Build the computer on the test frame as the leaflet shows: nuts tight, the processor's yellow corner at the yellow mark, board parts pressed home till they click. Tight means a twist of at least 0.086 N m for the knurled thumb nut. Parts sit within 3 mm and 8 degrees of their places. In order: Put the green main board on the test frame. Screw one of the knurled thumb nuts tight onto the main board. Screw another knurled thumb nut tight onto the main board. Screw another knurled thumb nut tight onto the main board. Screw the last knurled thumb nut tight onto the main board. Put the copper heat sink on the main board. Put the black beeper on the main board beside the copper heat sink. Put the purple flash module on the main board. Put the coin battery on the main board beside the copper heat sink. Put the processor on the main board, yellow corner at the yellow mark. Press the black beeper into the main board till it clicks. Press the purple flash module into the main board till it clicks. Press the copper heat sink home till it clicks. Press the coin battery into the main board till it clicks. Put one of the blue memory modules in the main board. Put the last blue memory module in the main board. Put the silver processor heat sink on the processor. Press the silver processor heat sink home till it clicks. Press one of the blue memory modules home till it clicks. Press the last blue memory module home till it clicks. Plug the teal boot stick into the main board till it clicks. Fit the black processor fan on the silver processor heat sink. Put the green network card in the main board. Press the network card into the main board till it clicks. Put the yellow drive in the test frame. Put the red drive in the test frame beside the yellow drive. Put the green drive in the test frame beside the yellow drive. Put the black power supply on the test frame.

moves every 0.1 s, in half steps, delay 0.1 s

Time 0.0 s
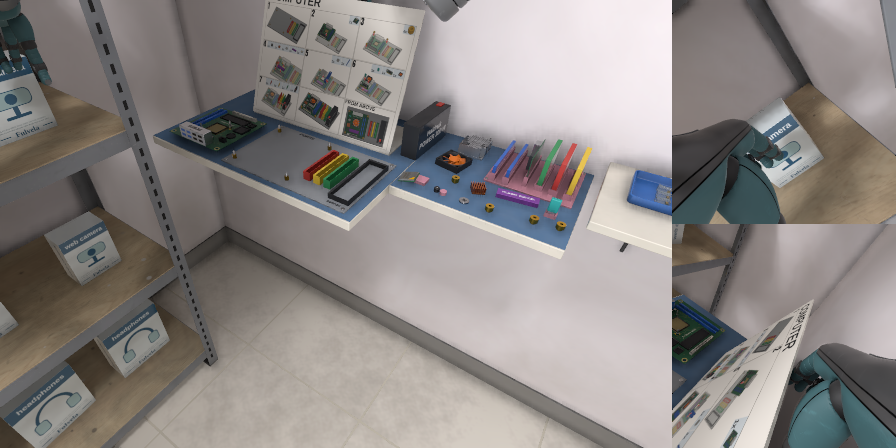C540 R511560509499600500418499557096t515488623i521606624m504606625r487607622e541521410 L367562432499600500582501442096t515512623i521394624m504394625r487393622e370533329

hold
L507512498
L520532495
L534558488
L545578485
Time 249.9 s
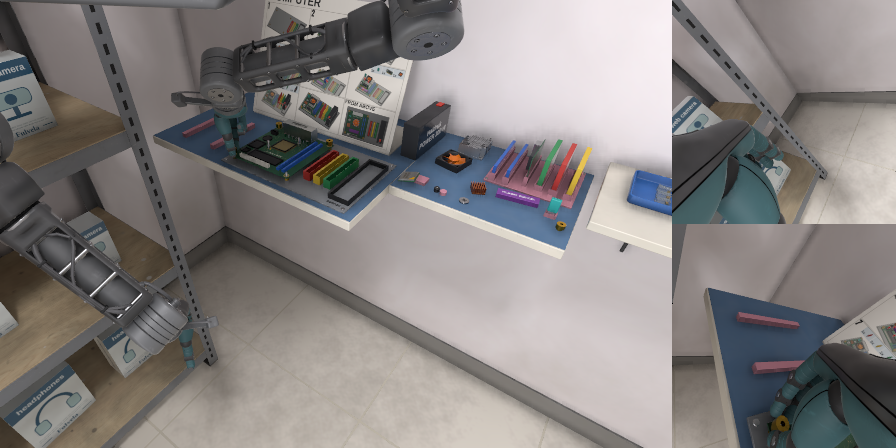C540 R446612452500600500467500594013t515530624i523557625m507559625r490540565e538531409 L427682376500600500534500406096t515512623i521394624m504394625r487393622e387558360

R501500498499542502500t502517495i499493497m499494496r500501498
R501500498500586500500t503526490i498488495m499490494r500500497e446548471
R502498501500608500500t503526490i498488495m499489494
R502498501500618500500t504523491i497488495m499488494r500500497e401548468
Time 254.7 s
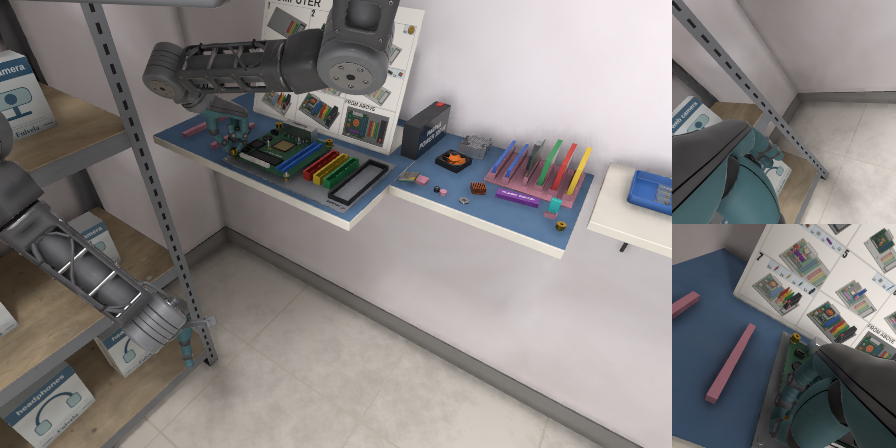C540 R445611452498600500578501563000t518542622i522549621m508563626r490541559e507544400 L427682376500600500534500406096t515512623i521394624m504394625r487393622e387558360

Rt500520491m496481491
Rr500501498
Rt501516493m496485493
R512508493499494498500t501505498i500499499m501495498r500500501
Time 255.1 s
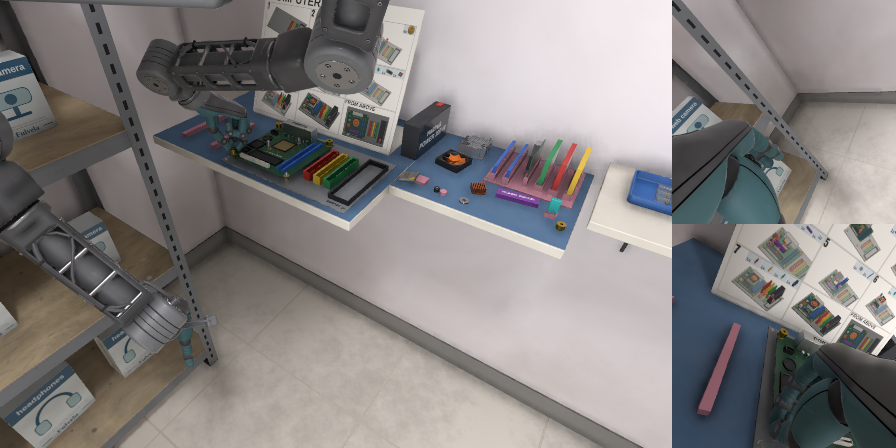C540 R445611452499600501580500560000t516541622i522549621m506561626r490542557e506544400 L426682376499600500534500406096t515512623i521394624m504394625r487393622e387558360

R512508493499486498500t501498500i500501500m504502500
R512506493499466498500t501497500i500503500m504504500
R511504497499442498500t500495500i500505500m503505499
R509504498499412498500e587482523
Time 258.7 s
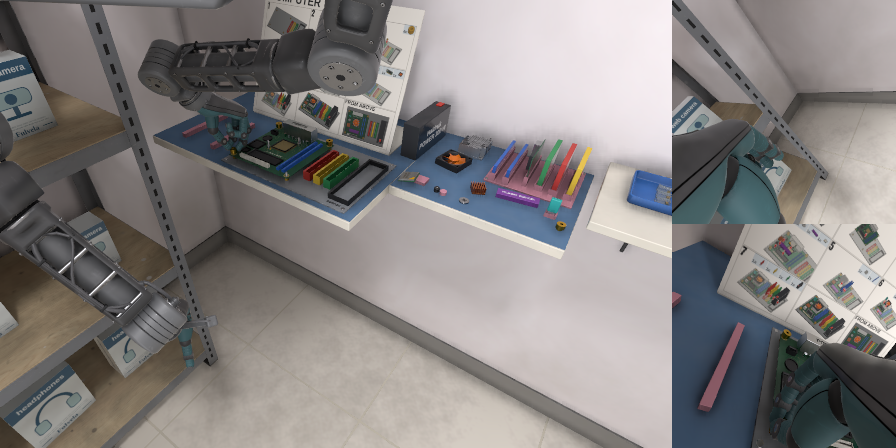C540 R445611452499600501579501561000t516542621i522548621m509561626r490540559e507544399 L426682377499600500534500406096t515512623i521394624m504394625r487393622e387558360

Rr500501498
Rt502515493i499497499m501487494
R509510490499496498500t500506498i499497499m502497499r500500501
R509510490499488498500t499499499i499499499m501503501
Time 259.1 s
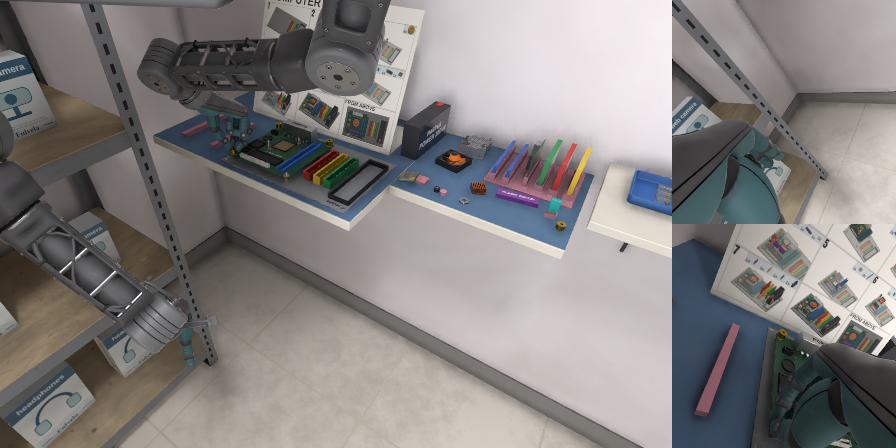C540 R445611453499600501580500560000t517542622i522551623m505558626r490542556e507544399 L427682376500600500534500406096t515512623i521394624m504394625r487393622e387558360

R509510490499472498500t499497499i500501499m500505500
R508508492499456498500t499496500i500503499m499506500
R508506494498434499500m500505500e568488516
R507506496498418499500t499497501e585478522
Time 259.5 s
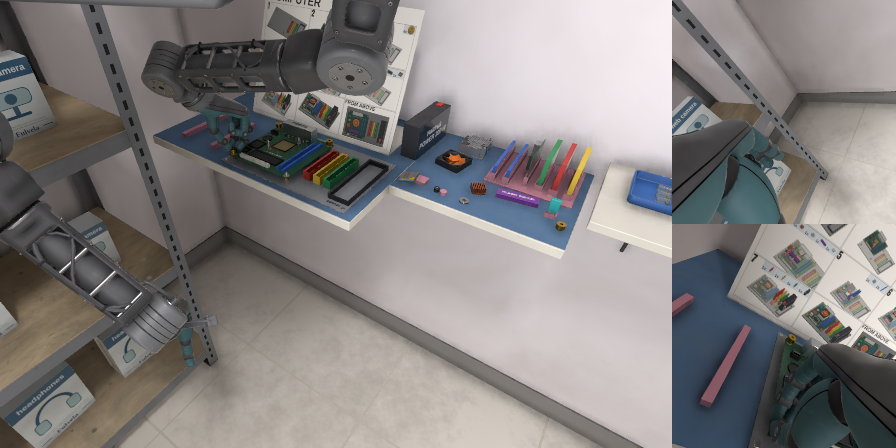C540 R445611452499600501564499577004t517540621i523554622m505564626r490541558e515543401 L427682376500600500534500406096t515512623i521394624m504394625r487393622e387558360

R507506498498408499500t498496501
R505508497499408498500t496496503i501505503m501493499r500499508
R505510497501418498500t496496503e571464523
R504510499500436500500i501503503
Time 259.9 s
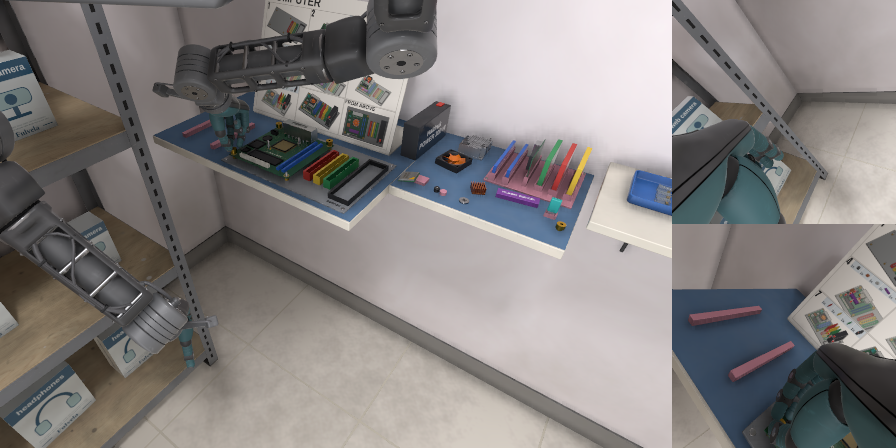C540 R446611452500600500507500600008t517537623i523557623m506562626r490540562e531537405 L427682376500600500534500406096t515512623i521394624m504394625r487393622e387558360

R504506501500484500500t499499500i500503501m500499500
R500502500499532502500t502513495i499496498m499495497r500500499
R499502498499568502500t504526489i498489495m499489494r500500497e447532480
R502500499500584500500t503528488i498488495m499488494
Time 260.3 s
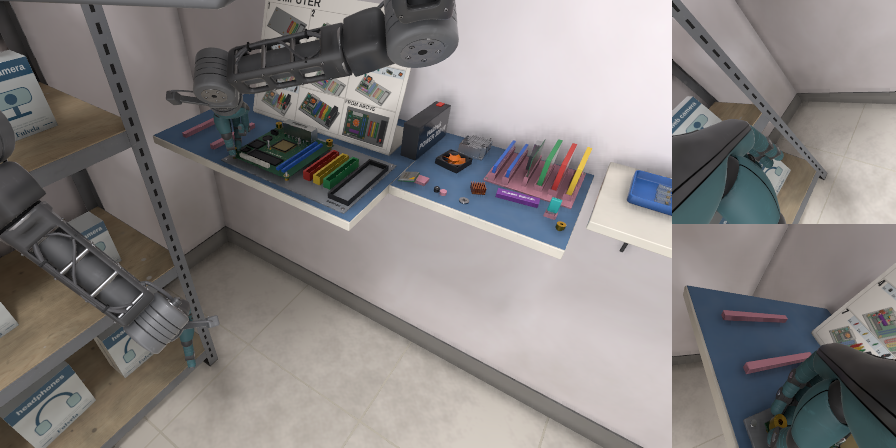C540 R446612451499600500506500600009t514535624i523559625m506559625r490540565e529539404 L427682376500600500534500406096t515512623i521394624m504394625r487393622e387558360

R504500499499590498500t504522491i499491497r500500497
R509500498499590498500t502517494i499494498m499489495e415522478
R511500497499580498500t502505498i500501500m499495498r500500501e424512484
R507500496501562498500t501498500i499502500m500501500e441506487
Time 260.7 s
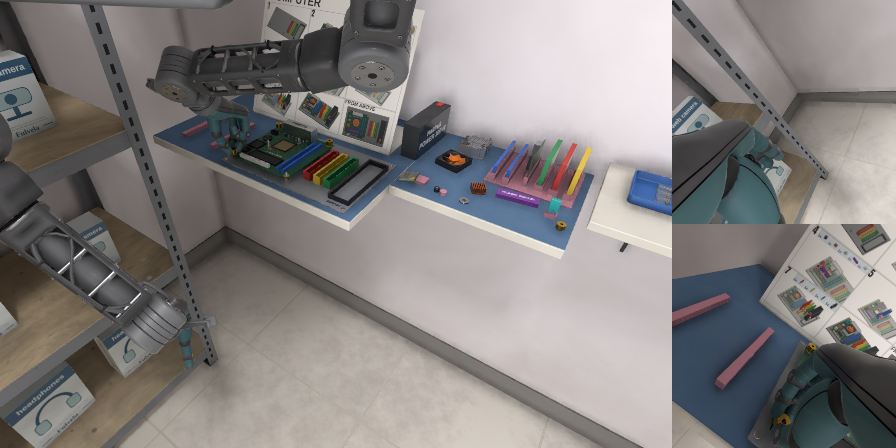C540 R445612451499600500563501577006t514538623i524557624m506560625r490540562e512544400 L427682376499600500534500406096t515512623i521394624m504394625r487393622e387558360

R507500496501514498500t501497500i499503500m500504500
R507498498501466498500
R504496501500430500500
R499498504500414500500e584478526
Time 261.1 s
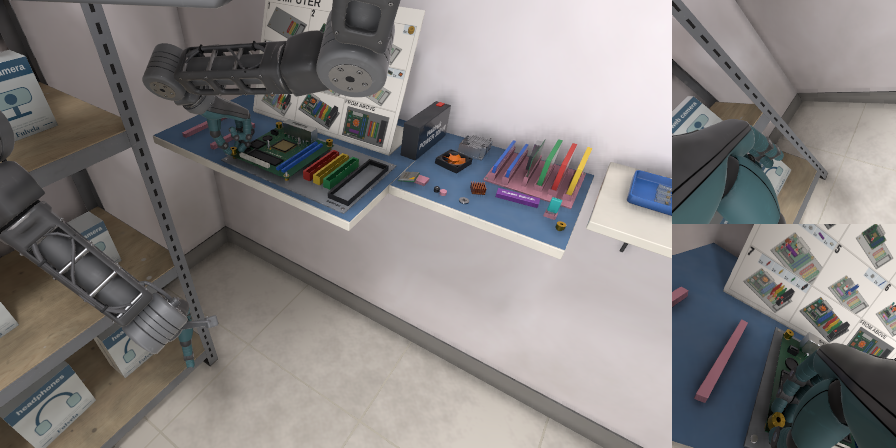C540 R447612451500600500564500577013t515534623i523561624m506563625r490540564e516544400 L427682376500600500534500406096t515512623i521394624m504394625r487393622e387558360

R499500504500408500500
R499502502500410500500t500498501i501503501m500496500r500500503
R500504500499420502500t500498501e567464522
R498504499499440502500m500496501r500500502
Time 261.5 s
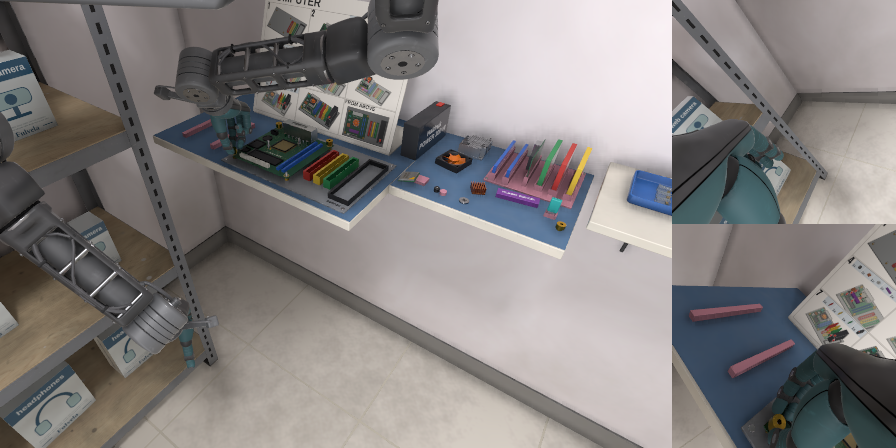C540 R446612451501600500506500600015t515532624i523562625m506561625r490540565e532537405 L427682376500600500534500406096t515512623i521394624m504394625r487393622e387558360

R499502502499486502500t500501500i500500501m500501500
R498502499499534502500t501514496i499493498m500497498r500500498
R501502498500570500500t503526490i498486496m499490495r500500497e445532481
R502500499500586500500t504532485i497484494m499485493r500500497
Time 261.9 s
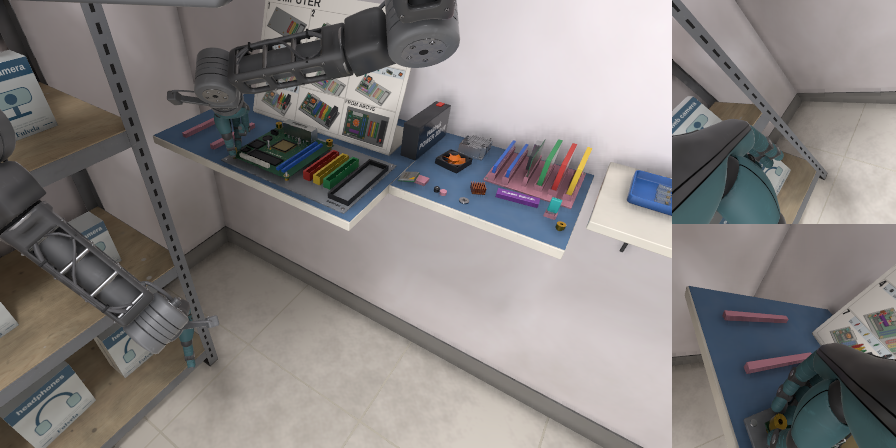C540 R446612451499600500505500600010t514535624i523560625m507560624r490540565e529539404 L427682376500600500534500406096t515512623i521394624m504394625r487393622e387558360

R504500501498592499500t505526488i498489496m498485493r500500497
R509500498499590498500t505528487m498482491r500500497e415524478
R505500497501580498500t504525489m499486493r500500497e422514483
R505500497501566498500t505527487i498489495m500486493r500500497e437502494
